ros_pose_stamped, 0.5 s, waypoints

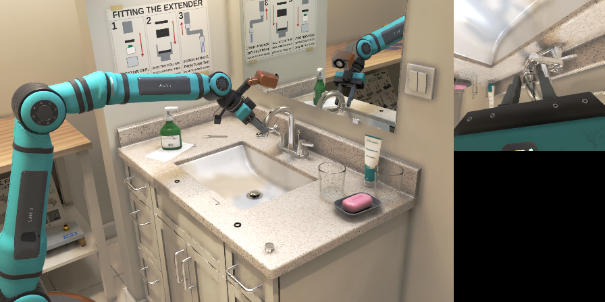R 715 556 128, 63 25 -73, -36 93 1, 35. Base. Camera 927 -971 733, -20 89 -41, 98 19 -6
pose: {position: {x: 0.7154, y: 0.5556, z: 0.1282}, orientation: {x: -0.170, y: 0.915, z: 0.071, w: 0.359}}
gripper: {position: 0.0351}
base: {forward: 0.0000, left: 0.0000, turn_left: 0.000}

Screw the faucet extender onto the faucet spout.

pose: {position: {x: 0.7164, y: 0.5654, z: 0.1244}, orientation: {x: 0.200, y: 0.875, z: -0.099, w: 0.429}}
base: {forward: -0.0001, left: 0.0001, turn_left: 0.000}
